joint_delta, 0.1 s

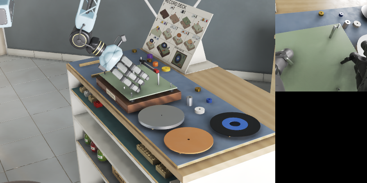R joints 12 65 7 134 6 -70 77, 629 -69 105, 76 -15 -64, -12 -99 10, 129, tips 0 -75 176, 30 95 176, 0 77 178, -30 95 176. Torso joints 755. Base. Camera 290 -1661 795, 19 89 -42, 97 -22 -4

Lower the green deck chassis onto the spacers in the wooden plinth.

R500503500499499498500499t500499500i500500500m500499501r500500500 B500500500
